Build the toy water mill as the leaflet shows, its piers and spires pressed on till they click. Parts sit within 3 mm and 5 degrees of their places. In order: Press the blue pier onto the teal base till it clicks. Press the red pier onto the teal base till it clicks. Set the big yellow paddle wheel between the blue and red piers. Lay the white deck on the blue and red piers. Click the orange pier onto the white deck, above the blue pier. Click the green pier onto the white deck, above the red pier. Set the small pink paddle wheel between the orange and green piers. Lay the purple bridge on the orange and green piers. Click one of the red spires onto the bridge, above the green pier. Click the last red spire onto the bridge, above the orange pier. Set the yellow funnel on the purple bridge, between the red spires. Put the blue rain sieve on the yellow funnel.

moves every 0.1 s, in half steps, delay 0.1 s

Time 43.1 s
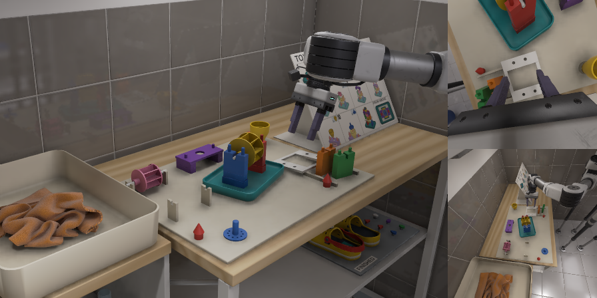C522 R557625578472593476435500576057e554556505

R502534504502494498500
R498522498
hold
hold
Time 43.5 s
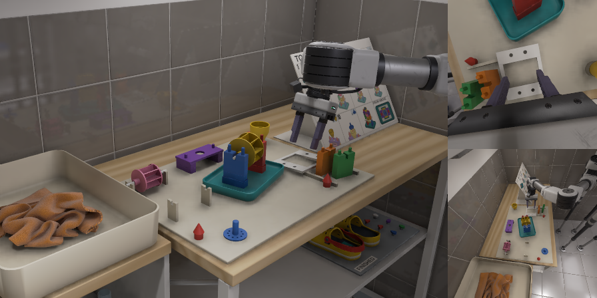C522 R558631579475594476431500572057e554558506

hold
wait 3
R498514496
R495528494
R493540493
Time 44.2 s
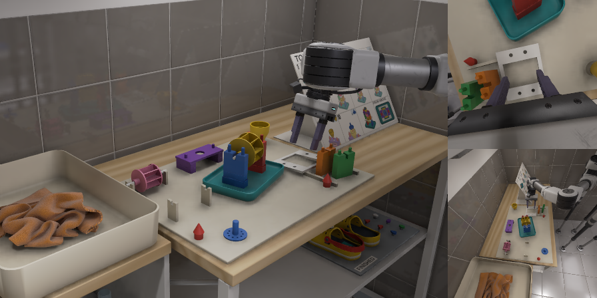C522 R558632579475594476431500573057e554559505

R493540495
R496536496
R498528498
R498518498
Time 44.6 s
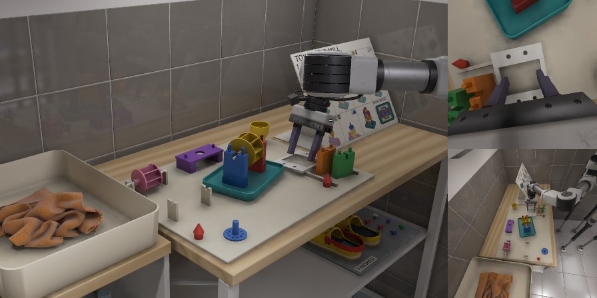C522 R556640578475594476431500572057e554563505

R496510502
R493504507
R489500511
R485500514
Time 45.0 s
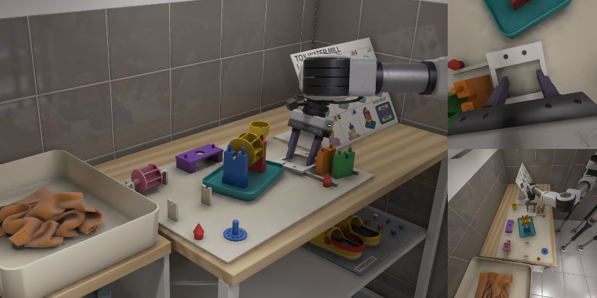C522 R556642578475594476431500572057e553564506

R485500515
R485500515
R487500513
hold
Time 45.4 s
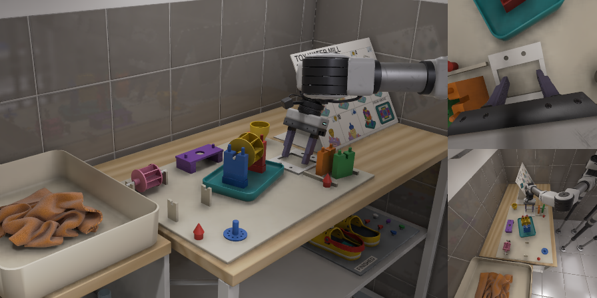C522 R553642581475594476431500572057e553564508

R498496502
R502484498
R502470498
R502462498
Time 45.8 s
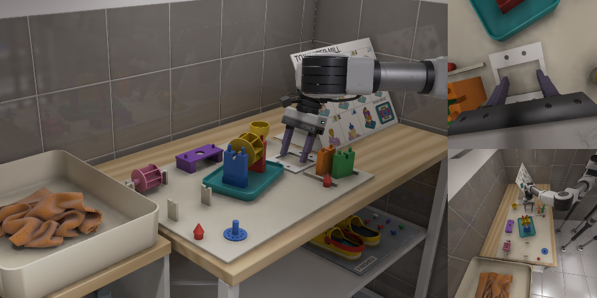C522 R552641582475594476431500573057e553564509

R502462498
R500476498
hold
R500500500
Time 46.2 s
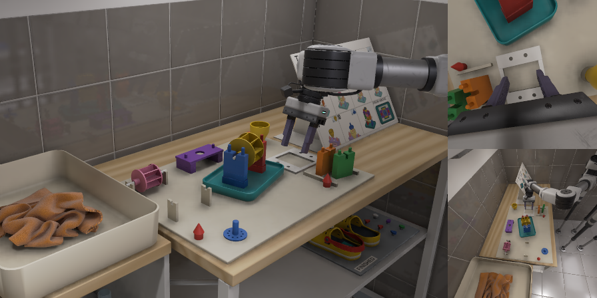C522 R552634581475594476431500572057e553560507

hold
hold
R508488503500500500540
R513480507500498500540
R511482507500498500540
